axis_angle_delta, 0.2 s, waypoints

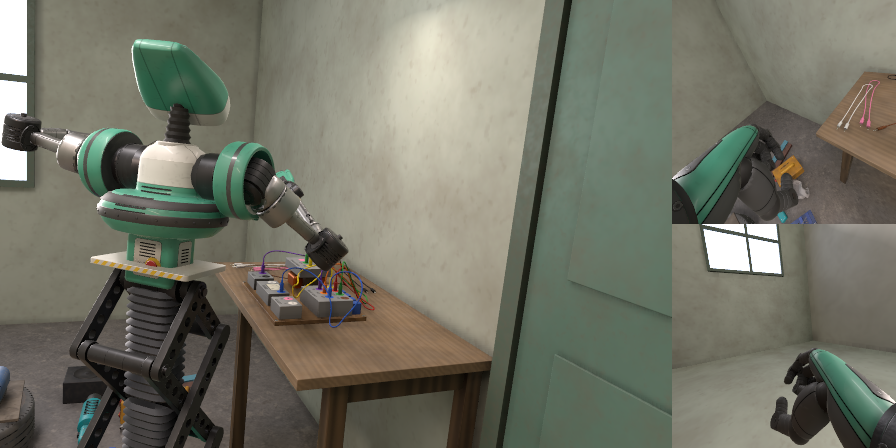R 624 -49 334, 94 11 -33, 14 74 65, 10, tips 17 29 106, 17 65 108, 7 43 74, -10 40 66, -21 39 59. L 432 345 272, 7 -29 -95, -97 -25 0, 10, tips 18 -29 106, 17 -65 108, 7 -43 74, -10 -40 66, -21 -39 59. Base. Camera -1185 -842 545, 94 30 -16, 32 -94 9

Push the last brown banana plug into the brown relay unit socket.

right position: 0.0 3.8 -4.0; rotation: 0.47 0.88 -0.02 29.7; gripper: 1.0; thumb: 0.0 -0.1 0.0; index: 0.0 0.0 0.0; middle: 0.0 0.0 0.0; little: -0.1 0.0 -0.1
left position: 0.0 0.0 0.0; rotation: -0.89 -0.37 -0.27 0.1; gripper: 1.1; thumb: 0.0 0.0 0.0; index: 0.0 0.0 0.0; middle: 0.0 0.0 0.0; ring: 0.0 0.0 0.0; little: 0.0 0.0 0.0
base: 0.0 0.0 0.0
